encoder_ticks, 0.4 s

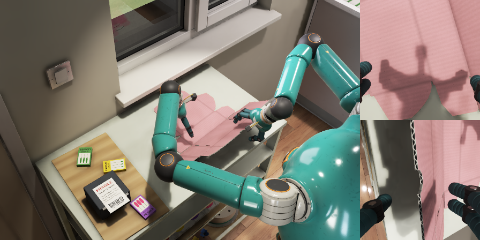R joints 118 46 -82 137 67 -92 118, 397 -34 118, 49 3 -87, 87 1 49, 70, tips 0 -44 145, 12 43 147, -12 43 146. L joints 94 47 -56 76 90 -81 29, 609 88 74, 5 -33 -94, -95 27 -14, 124, tips 0 72 145, 12 -67 147, -12 -70 146. Torso joints 410. Base. Camera -142 800 1242, 49 -45 -75, -66 -75 2
3389,2570,1114,3611,2813,1004,3389,70,0,-44,145,12,43,147,-12,43,146,3113,2587,1408,2910,3076,1128,2378,124,0,72,145,12,-67,147,-12,-70,146,410,0,0,2048

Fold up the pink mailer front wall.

3335,2521,1067,3637,2776,1010,3471,70,0,-44,145,12,43,147,-12,43,147,3128,2622,1399,3004,3077,1077,2278,120,0,70,145,12,-68,147,-12,-68,147,410,0,0,2048
